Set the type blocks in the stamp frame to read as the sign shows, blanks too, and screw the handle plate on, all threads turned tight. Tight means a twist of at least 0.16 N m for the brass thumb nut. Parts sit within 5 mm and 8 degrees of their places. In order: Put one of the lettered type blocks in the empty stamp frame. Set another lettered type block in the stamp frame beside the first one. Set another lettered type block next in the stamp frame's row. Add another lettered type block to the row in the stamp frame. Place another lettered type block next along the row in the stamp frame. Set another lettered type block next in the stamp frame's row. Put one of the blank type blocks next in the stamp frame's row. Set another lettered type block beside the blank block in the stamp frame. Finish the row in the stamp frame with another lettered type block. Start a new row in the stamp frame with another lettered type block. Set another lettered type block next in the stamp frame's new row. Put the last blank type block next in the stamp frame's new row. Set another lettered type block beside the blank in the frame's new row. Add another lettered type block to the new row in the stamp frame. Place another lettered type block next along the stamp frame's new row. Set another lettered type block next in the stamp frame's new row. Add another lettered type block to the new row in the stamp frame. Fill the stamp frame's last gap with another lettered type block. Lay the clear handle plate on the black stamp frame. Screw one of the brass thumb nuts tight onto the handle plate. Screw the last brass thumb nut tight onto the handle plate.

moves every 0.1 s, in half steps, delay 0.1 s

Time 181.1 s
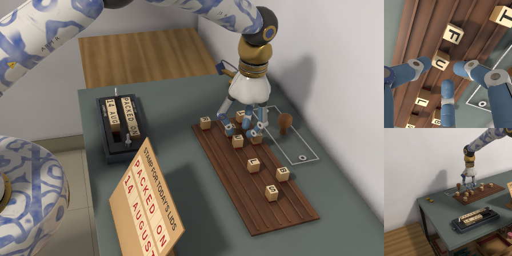C537 R537658460500600500597500523027t500467647i514508647m486508647e472560425

hold
Rm501499500
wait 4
R500508500
R502518501500502500500
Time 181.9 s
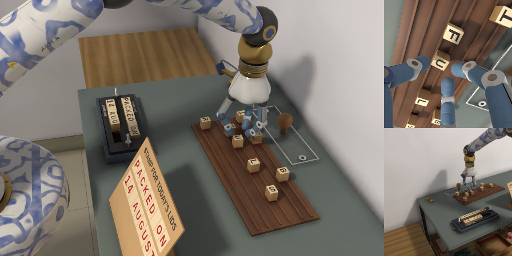C537 R537658460500600500597500523024t500466647i512506647m488507647e472560425

R502520501
R500518500
R498512499
R498508499
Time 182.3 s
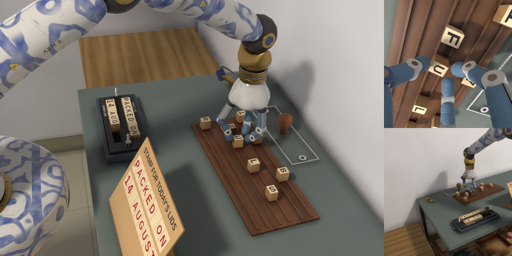C537 R537662461500600500598500522024t500466647i512506647m488507647e473562426

hold
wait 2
Rt500505500i497499500m503499500
hold
Rm503498500
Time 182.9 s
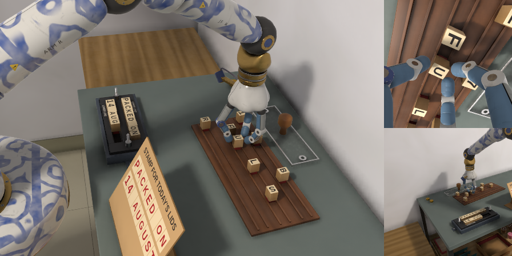C537 R537663461500600500598500522023t500467647i512506647m489507647e474563426

Rt500502500i497498500
Rt500503499i497498499
Rt500505499m502497499
Rt500506498i496497498
